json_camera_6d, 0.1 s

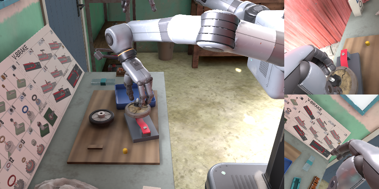R -11 -349 1119, 2 87 49, -100 0 4, 96, tips 17 -13 122, 29 106 123, 6 107 125, -18 107 121. L -17 17 934, 1 87 49, -70 -34 63, 38, tips 17 -19 124, 26 -73 125, 6 -73 124, -13 -40 66. Camera 581, -1 -87 -49
{"right": {"position": [-0.011, -0.349, 1.119], "rotation": [-0.034, 0.494, -0.869, -0.999, -0.004, 0.037], "gripper": 0.096, "thumb": [0.017, -0.013, 0.122], "index": [0.029, 0.106, 0.123], "middle": [0.006, 0.107, 0.125], "ring": [-0.018, 0.107, 0.121]}, "left": {"position": [-0.017, 0.017, 0.934], "rotation": [-0.716, 0.352, -0.602, -0.698, -0.344, 0.628], "gripper": 0.038, "thumb": [0.017, -0.019, 0.124], "index": [0.026, -0.073, 0.125], "middle": [0.006, -0.073, 0.124], "ring": [-0.013, -0.040, 0.066]}}

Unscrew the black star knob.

{"right": {"position": [-0.011, -0.349, 1.119], "rotation": [-0.034, 0.494, -0.869, -0.999, -0.004, 0.037], "gripper": 0.096, "thumb": [0.017, -0.013, 0.122], "index": [0.029, 0.106, 0.124], "middle": [0.006, 0.107, 0.125], "ring": [-0.018, 0.107, 0.121]}, "left": {"position": [-0.017, 0.023, 0.937], "rotation": [-0.716, 0.352, -0.603, -0.698, -0.344, 0.628], "gripper": 0.030, "thumb": [0.017, -0.023, 0.124], "index": [0.026, -0.068, 0.125], "middle": [0.006, -0.068, 0.124], "ring": [-0.013, -0.041, 0.067]}}
